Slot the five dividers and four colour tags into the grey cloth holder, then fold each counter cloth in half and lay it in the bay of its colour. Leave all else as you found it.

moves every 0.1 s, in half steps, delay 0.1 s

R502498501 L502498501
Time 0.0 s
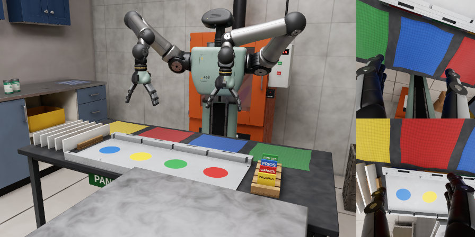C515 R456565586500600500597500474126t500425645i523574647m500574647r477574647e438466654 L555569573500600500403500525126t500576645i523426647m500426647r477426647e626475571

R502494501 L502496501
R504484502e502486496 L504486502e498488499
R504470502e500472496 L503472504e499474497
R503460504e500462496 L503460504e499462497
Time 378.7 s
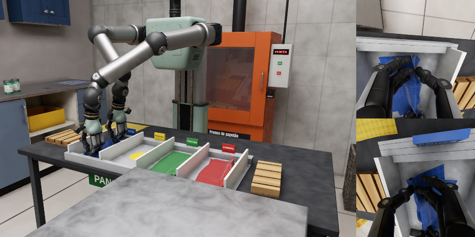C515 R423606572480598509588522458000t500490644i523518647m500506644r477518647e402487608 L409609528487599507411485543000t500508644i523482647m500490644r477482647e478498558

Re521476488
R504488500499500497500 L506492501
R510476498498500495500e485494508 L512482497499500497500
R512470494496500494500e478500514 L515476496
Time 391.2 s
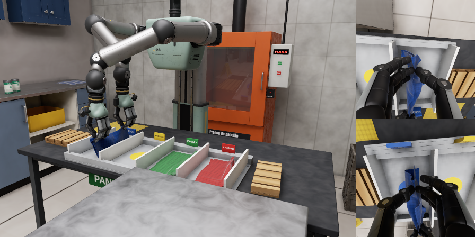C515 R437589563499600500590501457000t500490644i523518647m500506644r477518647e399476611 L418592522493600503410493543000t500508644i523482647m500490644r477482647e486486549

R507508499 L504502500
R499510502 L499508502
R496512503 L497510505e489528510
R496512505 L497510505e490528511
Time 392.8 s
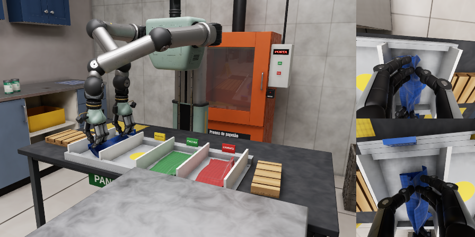C515 R435598564497600501590504457000t500490644i523518647m500506644r477518647e401481609 L415599523493600503410492543000t500508644i523482647m500490644r477482647e482493553

hold
hold
hold
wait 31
R499492502 L503496504
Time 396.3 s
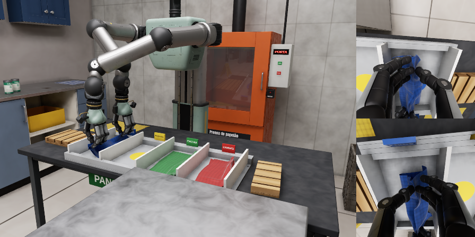C515 R435598564497600501590504457000t500490644i523518647m500506644r477518647e401481609 L415599523492600503410492543000t500508644i523482647m500490644r477482647e482493553

R497484501 L502494505
R497480501 L500492504
R499480502 L500494504
R497482501502500501500 L500494504
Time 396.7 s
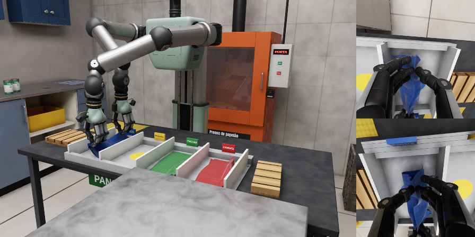C515 R434595564497600501590504457000t500490644i523518647m500506644r477518647e400479610 L415598524492600503410492543000t500508644i523482647m500490644r477482647e482493553

R496484503 L500496504
R494492504501500503500 L498498504502500501500
R490500506501500503500 L497502505
R488506507503500504500 L497506507501500503500
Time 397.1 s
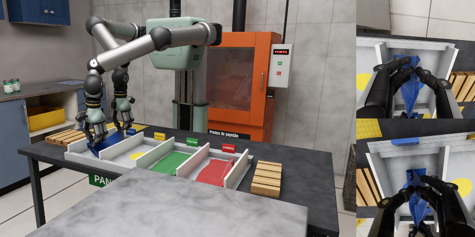C515 R433593564495600502590505457000t500490644i523518647m500506644r477518647e400477610 L414597524492600504410491543000t500508644i523482647m500490644r477482647e482493553

R488508507502500505500 L497506505501500503500
R490508506502500505500 L497504505503500504500
R490506506 L496504505
R489508508503500504500 L496506505501500503500
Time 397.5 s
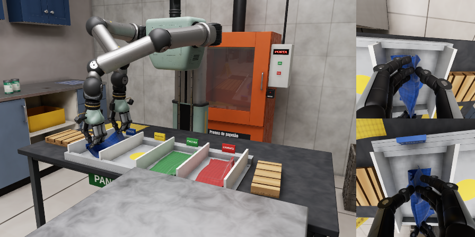C515 R430594565492600504590509457000t500490644i523518647m500506644r477518647e400478610 L412599525490599505410489543000t500508644i523482647m500490644r477482647e481494554

R489512508502500505500 L495508506500500504500
R490514506502500505500 L495510506
R491512505 L495508506
R496506505501500503500 L497504505
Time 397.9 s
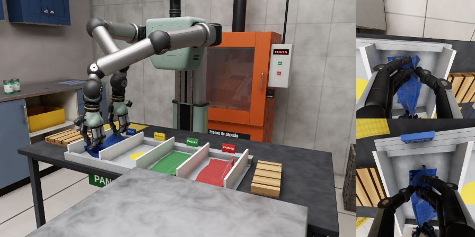C515 R427597566489599505589512457000t500490644i523518647m500506644r477518647e401480609 L411602525488599506411487543000t500508644i523482647m500490644r477482647e481497555

hold
hold
hold
hold
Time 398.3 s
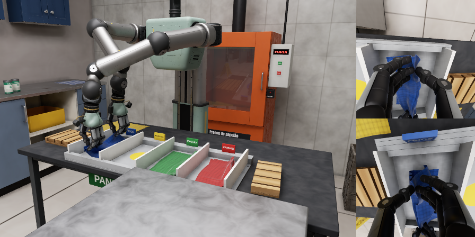C515 R427598567488599506589513457000t500490644i523518647m500506644r477518647e401480609 L410602525488599505411487543000t500508644i523482647m500490644r477482647e480498556

hold
hold
L505498503
hold
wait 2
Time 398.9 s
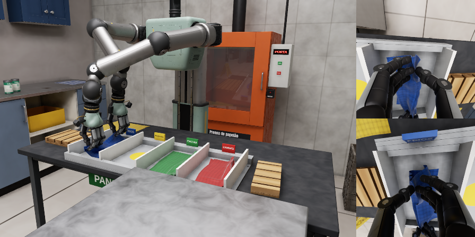C515 R427598567488599506589513457000t500490644i523518647m500506644r477518647e401480609 L410602525488599505411487543000t500508644i523482647m500490644r477482647e480497556

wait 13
R506490501497500496500 L508490502
R511480496496500494500 L511482501
R513476495495500491500 L512478499499500497500
R514478498495500491500 L511478501
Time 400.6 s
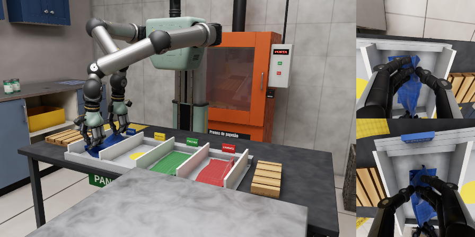C515 R428596566491599504590510457000t500490644i523518647m500506644r477518647e400479610 L411600525488599505411487543000t500508644i523482647m500490644r477482647e481496554

R515482496495500491500 L511482501499500497500
R519486493495500491500 L513484500
R520488492495500491500 L513484500499500497500
R520488492495500491500e496496503 L512484499499500497500
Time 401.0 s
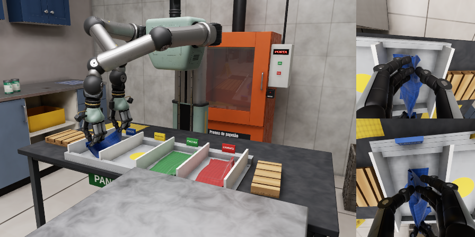C515 R431592565498600501590503457000t500490644i523518647m500506644r477518647e397477612 L413597525490599505410489543000t500508644i523482647m500490644r477482647e483492552

R520490494496500489500 L511486501499500497500
R520490494494500488500 L511484501497500496500
R516494494495500491500 L509488500
R512496494495500493500 L509492500
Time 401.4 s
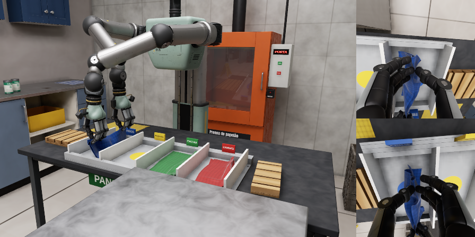C515 R436590563505600498590494457000t500490644i523518647m500506644r477518647e395477613 L415594524492600504410491543000t500508644i523482647m500490644r477482647e483490552

R511498496495500491500 L508496502501500498500
R511500496495500491500 L506494501499500497500
R511500496495500491500 L506494501
R510500498496500494500 L506494501
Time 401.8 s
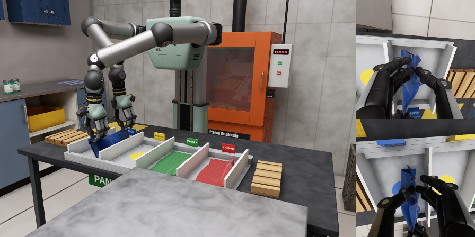C515 R438590561512599494589487457000t500490644i523518647m500506644r477518647e392478615 L416593523494600503410493543000t500508644i523482647m500490644r477482647e483489551

R507498499497500496500
R504498502
hold
hold
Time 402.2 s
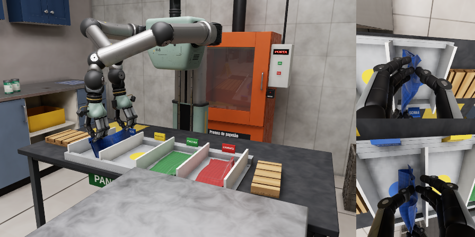C515 R440590561515599492589483457000t500490644i523518647m500506644r477518647e391479616 L416592523494600503410493543000t500508644i523482647m500490644r477482647e484488551

hold
hold
hold
hold
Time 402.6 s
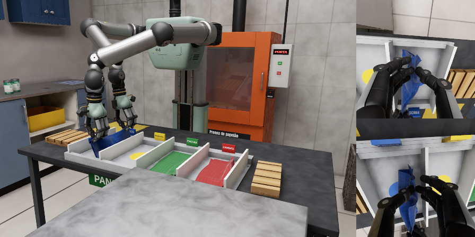C515 R440590561515599492589483457000t500490644i523518647m500506644r477518647e391479616 L416592523494600503410493543000t500508644i523482647m500490644r477482647e484488551

hold
hold
hold
hold
R505502498 L504498502
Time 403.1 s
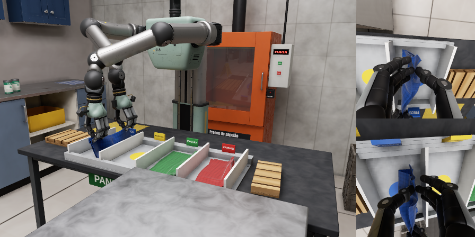C515 R440590561515599492589483457000t500490644i523518647m500506644r477518647e391479616 L416592523494600503410493543000t500508644i523482647m500490644r477482647e484488551

R509508495
R510510494 L504500500
R507508495
R496508503 L501500503
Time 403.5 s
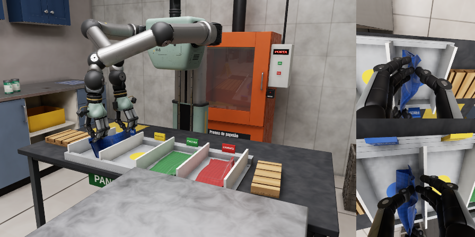C515 R441592559515599492589483457000t500490644i523518647m500506644r477518647e392481615 L417592523494600503410493543000t500508644i523482647m500490644r477482647e484488551

R486510511 L498500504
R479508512 L496502505
R479508512501500503500 L496502505
R481508511 L496502503
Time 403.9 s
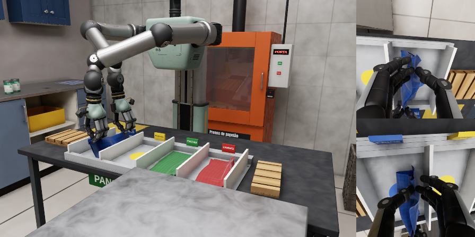C515 R438594561514599493589484457000t500490644i523518647m500506644r477518647e391482616 L416593523494600503410493543000t500508644i523482647m500490644r477482647e483489552

R482508509 L498502504
R489504508
hold
hold
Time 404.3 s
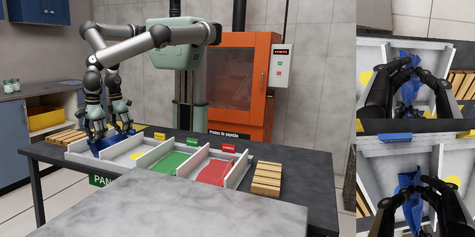C515 R434596562514599493589485457000t500490644i523518647m500506644r477518647e389482617 L415594523494600503410493543000t500508644i523482647m500490644r477482647e481490553

hold
hold
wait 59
Le493498505
hold
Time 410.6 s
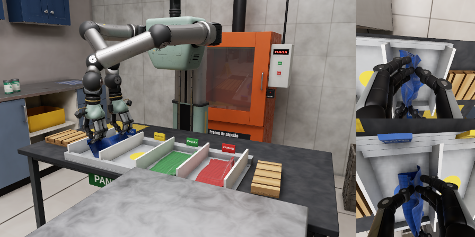C515 R435596562514599493589485457000t500490644i523518647m500506644r477518647e389482617 L415594523494600503410493543000t500508644i523482647m500490644r477482647e481490553

R498500504501500503500 L503502504
R492502507504500506500e514492489 L503506504501500503500
R490502511505500509500e520492485 L503510504
R492502512506500512500e515496487 L503510504501500503500
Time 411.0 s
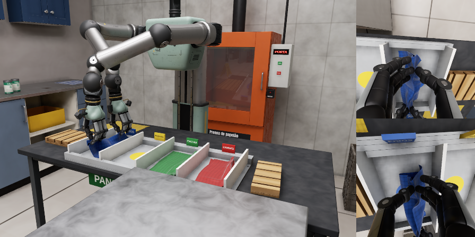C515 R433596563511599495589488457000t500490644i523518647m500506644r477518647e390481616 L414595523493600503410492543000t500508644i523482647m500490644r477482647e482490553

R492502512506500512500 L500510504501500503500
R492504512505500509500 L500510504501500503500
R489506513505500509500 L499510506501500503500
R488508512506500512500 L497512507501500503500
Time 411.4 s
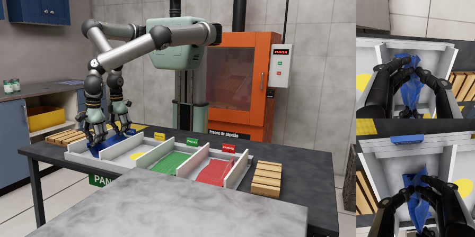C515 R431597566503600498590497457000t500490644i523518647m500506644r477518647e393481614 L414598524491600504410490543000t500508644i523482647m500490644r477482647e482492553

R489510510506500514500 L497514507503500504500
R490510511507500512500 L497516507
R490510511507500512500 L497514507500500504500
R490510511506500512500 L496514509500500504500
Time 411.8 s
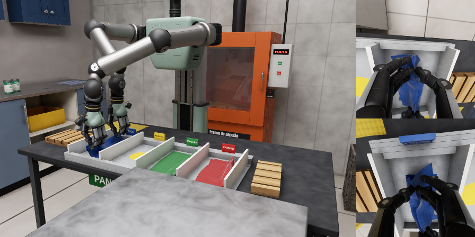C515 R428600568494600503590507457000t500490644i523518647m500506644r477518647e397481611 L412601525489599505411488543000t500508644i523482647m500490644r477482647e481495554

R490510511504500511500 L497514507
R490512511503500508500 L497512507501500503500
R490512511504500506500 L496510509
R491512509504500506500 L497510507
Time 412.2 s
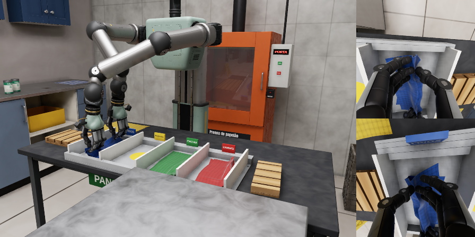C515 R425603570487599506589515457000t500490644i523518647m500506644r477518647e400483609 L411605526487599506411486543000t500508644i523482647m500490644r477482647e481497555

R492512507502500505500 L497510507
R492512507502500505500 L497510505501500503500
R496514505e504522495 L497510505
R501516503501500503500e504530497 L500512504
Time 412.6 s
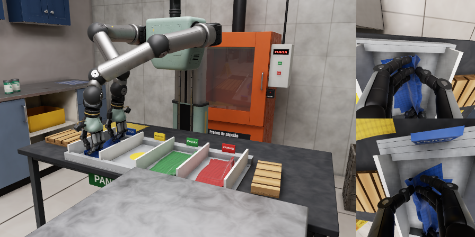C515 R423605571483598508588519457000t500490644i523518647m500506644r477518647e402485608 L409607526486599507411484543000t500508644i523482647m500490644r477482647e480500557

R504516500e505528498 L500512504
R507516499 L500510504
R504510500 L502506505
hold
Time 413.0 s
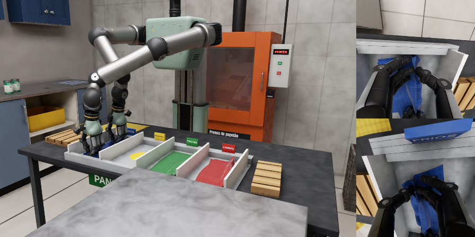C515 R423609570482598509588520457000t500490644i523518647m500506644r477518647e403490608 L409610527486599507411484543000t500508644i523482647m500490644r477482647e478503559

hold
R499496497 L505498503503500504500
R497494492498500499500 L505498503503500508500
R496492489 L506498501505500509500
